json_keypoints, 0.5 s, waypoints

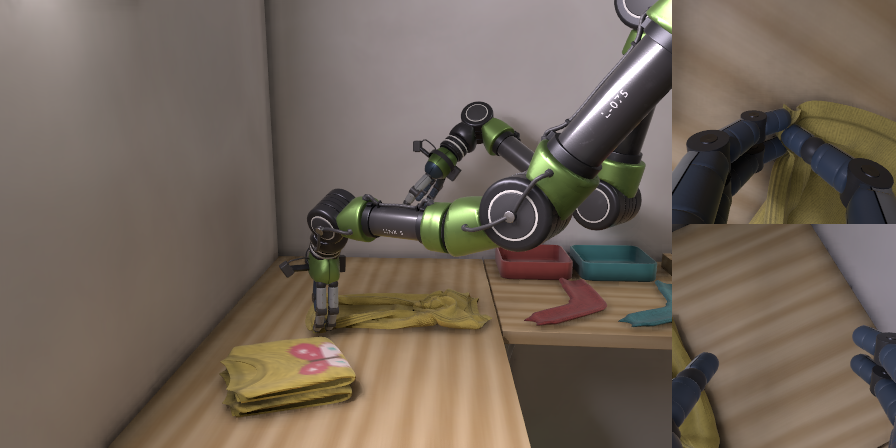R 547 -397 187, 56 -12 -82, -22 -98 0, 99, tips 0 -59 146, 12 58 147, -12 58 147. L 656 -30 20, 4 4 -100, 55 -84 -1, 0, tips 0 7 144, 12 -3 147, -12 -4 147. Base. Camera 283 991 467, 31 -92 -23, -95 -31 -3
{"right": {"points": [479.6, -382.4, 285.6, 559.6, -338.8, 187.3, 533.7, -455.3, 187.0], "thumb": [0.0, -58.6, 146.0], "index": [11.5, 57.9, 146.9], "middle": [-11.5, 57.8, 146.9]}, "left": {"points": [650.8, -34.9, 140.2, 661.6, -38.5, 20.3, 650.6, -21.8, 20.5], "thumb": [0.0, 6.8, 144.4], "index": [11.5, -3.5, 146.5], "middle": [-11.5, -3.8, 146.7]}, "base": [0.0, 0.0, 0.000]}

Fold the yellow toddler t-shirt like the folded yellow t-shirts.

{"right": {"points": [479.2, -382.4, 285.9, 559.2, -338.6, 187.6, 533.2, -455.5, 187.3], "thumb": [0.0, -58.5, 145.9], "index": [11.5, 57.8, 146.8], "middle": [-11.5, 57.8, 146.7]}, "left": {"points": [655.9, -64.4, 162.4, 668.0, -57.3, 42.8, 659.4, -39.3, 44.7], "thumb": [0.0, -20.9, 127.1], "index": [11.5, 20.3, 133.0], "middle": [-11.5, 20.2, 133.2]}, "base": [0.2, 0.1, 0.000]}
